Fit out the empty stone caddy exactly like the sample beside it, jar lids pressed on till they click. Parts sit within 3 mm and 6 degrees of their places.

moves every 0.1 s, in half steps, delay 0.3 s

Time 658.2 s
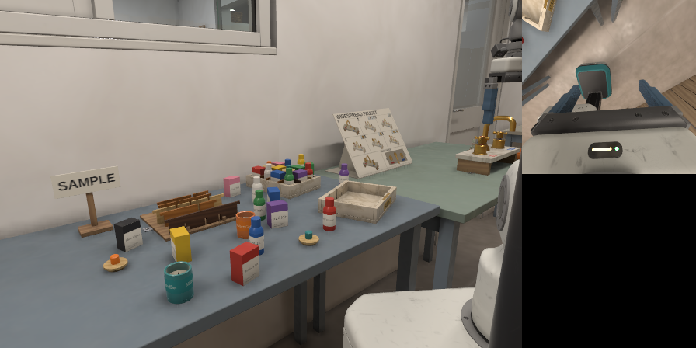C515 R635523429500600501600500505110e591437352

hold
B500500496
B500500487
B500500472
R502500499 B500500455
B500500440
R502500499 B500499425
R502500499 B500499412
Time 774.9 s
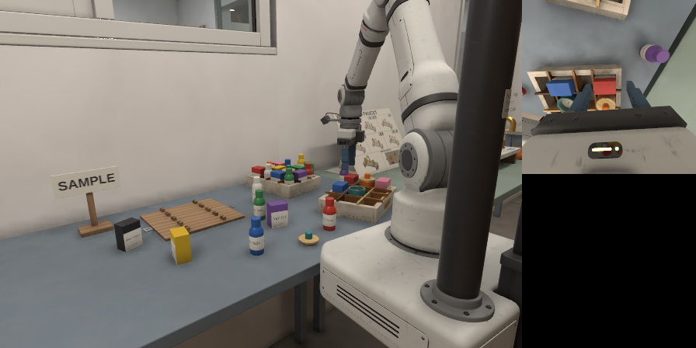C515 R568565524500600501548499588064e575449452

R461502591500472500500
R460500592501472502500
R461500594503472501500
R461500591502470499500
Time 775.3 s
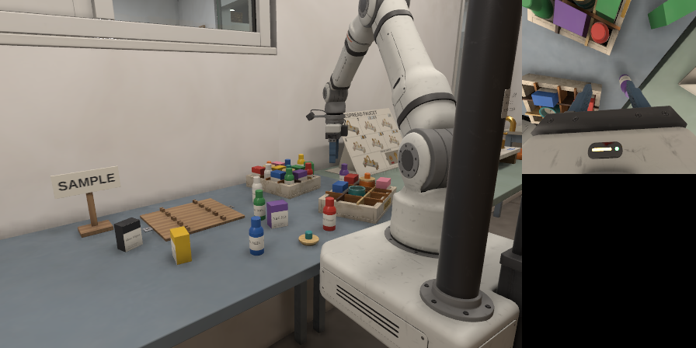C515 R560565544500600500528500596064e570459465

R459500590500472500500
R459502590501474502500
R465502582503480501500
R472504566503486501500
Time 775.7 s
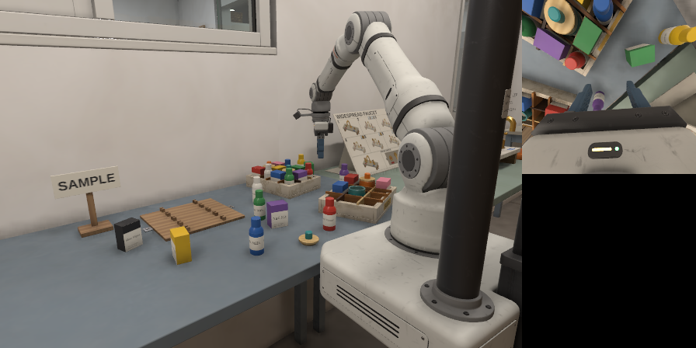C515 R551565564500600500507500600064e566474479

R484514540
R495522515
R499514503
hold
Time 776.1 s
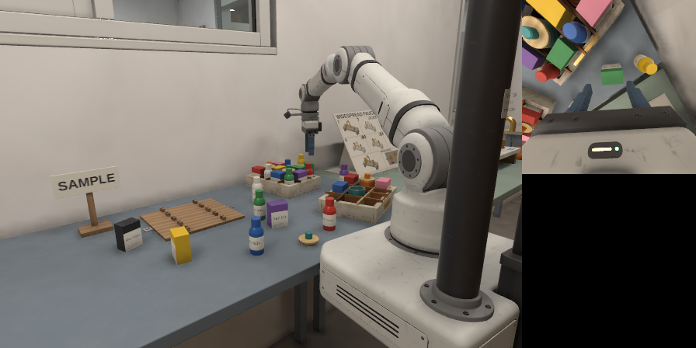C515 R545566578500600500495500600064e562488487

R500500500500500500500
hold
R500502500
R502514499
R501530497
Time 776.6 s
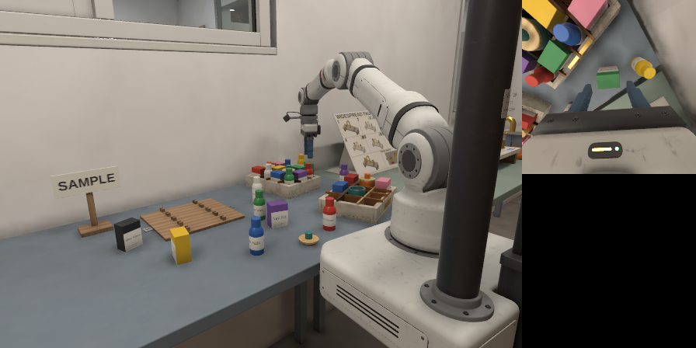C515 R545568579500600500495499600064e562491489

R501540497
R502540499
R502534499
R500526500500500500473
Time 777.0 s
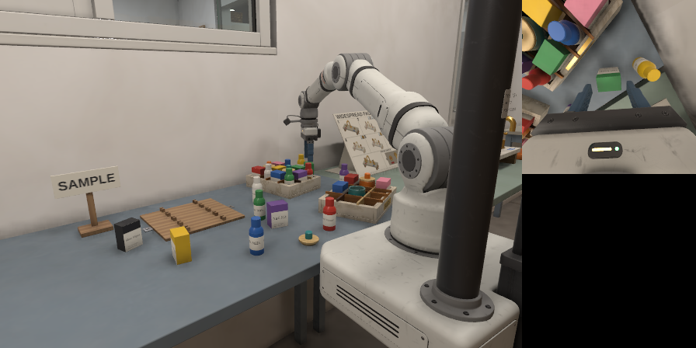C515 R545574579500600501495499600064e562493490

R500514500
R500506500
hold
hold
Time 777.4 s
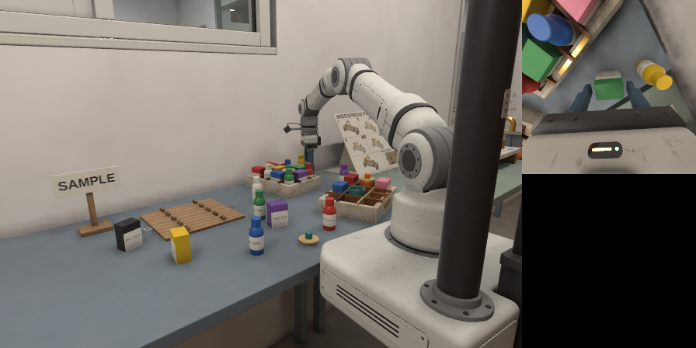C515 R545580579500600500495500600064e562495491

hold
hold
hold
hold
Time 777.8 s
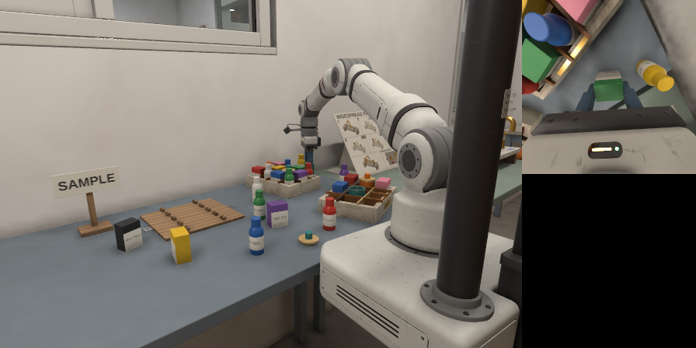C515 R545580579500600500495500600047e562495491

R500478500
R502452496
R508428481500506500500
R513416464500512500500
R520418444500514500500
R524430427500516500500
